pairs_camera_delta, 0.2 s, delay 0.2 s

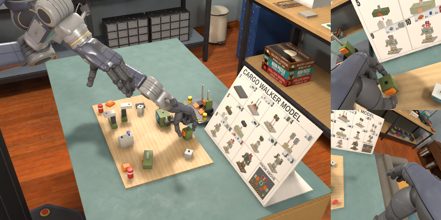R -146 -65 951, 0 81 58, 97 14 -20, 96, tips 15 -12 123, 21 106 124, 4 106 125, -13 107 122, -28 104 102. L 82 80 1376, 14 91 39, -85 31 -42, 29, tips 15 -16 124, 15 -77 125, 6 -44 74, -10 -40 66, -22 -39 60. Base. Camera 914, -1 -81 -59

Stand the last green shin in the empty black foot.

R: position x=+0 y=+0 z=+0 | L: position x=+0 y=+0 z=+0 grip=-10 thumb thumb_x=+0 thumb_y=-7 thumb_z=+0 index index_x=+0 index_y=+7 index_z=+0 middle middle_x=-1 middle_y=+0 middle_z=+0 ring ring_x=+0 ring_y=+0 ring_z=+0 little little_x=+0 little_y=+1 little_z=+0 | base forward=+0 left=+0 turn_left=+0.0
